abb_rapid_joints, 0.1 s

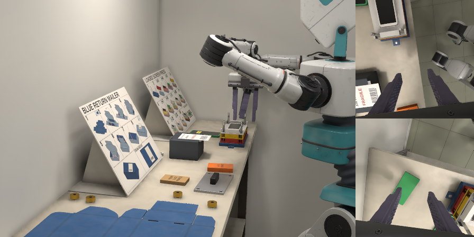R joints 95 22 -93 60 -84 82 -4, 622 -133 71, 12 12 -99, -68 73 1, 60. L joints 126 45 -107 123 116 -85 18, 350 170 148, 0 0 -100, -82 -58 0, 59. Torso joints 268. Base. Camera -861 1591 561, 73 -65 -22, -66 -75 1
T_ROB_R: MoveAbsJ [94.9,21.6,-92.9,60.3,-84.2,81.6,-4.2], vmax, fine, tool0;
T_ROB_R: g_MoveTo 60.3;
T_ROB_L: MoveAbsJ [125.7,45.5,-106.7,122.6,115.6,-85.5,17.7], vmax, fine, tool0;
T_ROB_L: g_MoveTo 59.4;
Set_torso [268.1];
Set_base [0.0,0.0,0.0];

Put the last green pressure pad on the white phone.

T_ROB_R: MoveAbsJ [94.2,17.6,-94.0,53.2,-86.8,79.6,8.8], vmax, fine, tool0;
T_ROB_L: MoveAbsJ [125.6,45.6,-106.8,122.6,115.5,-85.4,17.6], vmax, fine, tool0;
Set_base [0.0,0.1,0.0];
